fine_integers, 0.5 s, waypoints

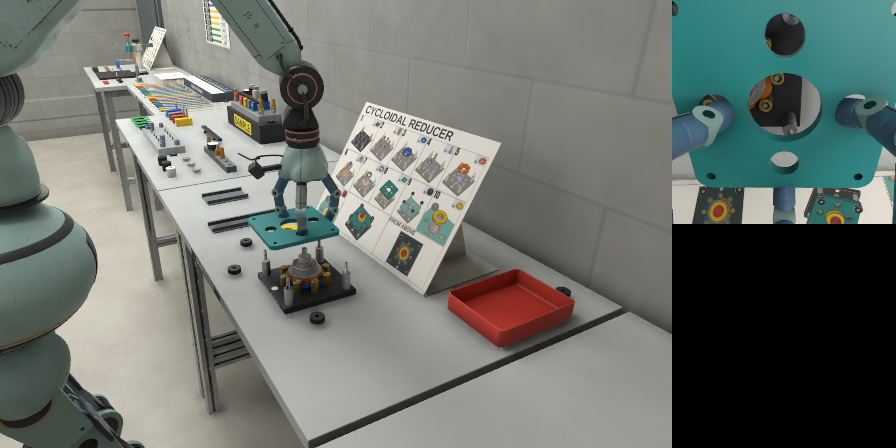R 418 -270 911, 0 0 -100, 71 70 0, 75, tips 0 -44 146, 39 22 146, -40 23 146. Base. Camera -131 -946 1305, 62 67 -42, 73 -68 0
41818,-26983,91115,12179,28944,72,7459,0,-4450,14639,3901,2232,14640,-4012,2340,14639,0,0,0

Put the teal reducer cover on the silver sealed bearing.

40513,-31736,88013,12189,28954,-47,5972,0,-3164,14393,2164,1327,14243,-2216,1331,14239,-33,43,1
